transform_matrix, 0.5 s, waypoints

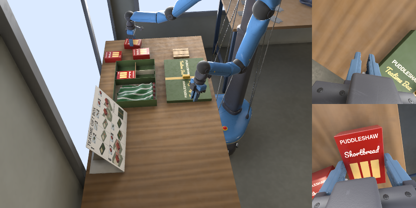R 488 -618 50, 0 0 -100, -63 -77 0, 82. L 504 216 143, 21 0 -98, 0 -100 0, 16. Base. Camera 1256 1113 1397, -32 -58 -75, -85 52 -4
right matrix: 0.773 -0.634 0.002 0.488 -0.634 -0.773 0.002 -0.618 0.000 -0.003 -1.000 0.050; gripper: 0.082
left matrix: 0.977 -0.004 0.211 0.504 -0.004 -1.000 0.002 0.216 0.211 -0.002 -0.977 0.143; gripper: 0.016
base: 0.000 0.000 0.000

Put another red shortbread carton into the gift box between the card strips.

right matrix: 0.773 -0.634 0.001 0.490 -0.634 -0.773 0.002 -0.616 0.000 -0.002 -1.000 0.100; gripper: 0.072
left matrix: 0.978 -0.004 0.211 0.504 -0.004 -1.000 0.002 0.216 0.211 -0.002 -0.978 0.142
